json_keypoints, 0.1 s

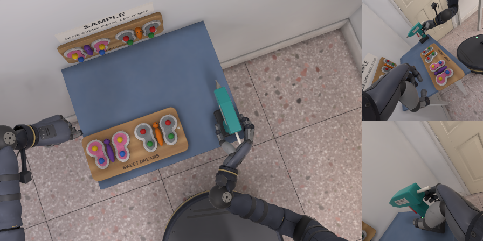R 477 -31 864, 96 21 -20, 23 -97 10, 60, tips 15 9 125, 21 84 126, 5 84 125, -12 85 122, -27 86 110. L 482 449 933, 0 0 -100, -21 98 0, 12, tips 17 -28 106, 17 -66 108, 6 -43 74, -10 -41 66, -22 -39 60. Base. Camera 318 136 2164, 14 -2 -99, -13 -99 0
{"right": {"points": [362.3, -55.5, 888.1, 468.2, 7.9, 860.4, 486.4, -69.6, 868.4], "thumb": [14.7, 9.2, 124.7], "index": [21.2, 83.9, 125.8], "middle": [4.6, 84.5, 125.4], "ring": [-12.1, 84.9, 121.9], "little": [-27.5, 86.4, 109.6]}, "left": {"points": [481.9, 449.1, 1052.6, 478.6, 464.5, 932.6, 485.4, 433.5, 932.6], "thumb": [17.0, -27.8, 106.3], "index": [17.3, -65.7, 108.0], "middle": [6.3, -43.4, 74.0], "ring": [-9.5, -40.7, 66.1], "little": [-21.6, -38.7, 59.8]}, "base": [0.0, 0.0, 0.000]}

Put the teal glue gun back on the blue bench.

{"right": {"points": [355.1, -56.9, 889.5, 461.1, 6.4, 861.8, 479.3, -71.0, 869.8], "thumb": [14.8, 9.5, 124.7], "index": [21.2, 84.1, 125.8], "middle": [3.6, 84.4, 125.4], "ring": [-12.1, 85.2, 121.9], "little": [-27.9, 86.8, 109.7]}, "left": {"points": [482.0, 449.1, 1052.6, 478.7, 464.5, 932.6, 485.5, 433.5, 932.6], "thumb": [17.0, -27.9, 106.3], "index": [17.1, -65.6, 108.0], "middle": [6.3, -43.3, 74.6], "ring": [-9.6, -40.7, 66.3], "little": [-21.4, -38.7, 59.8]}}
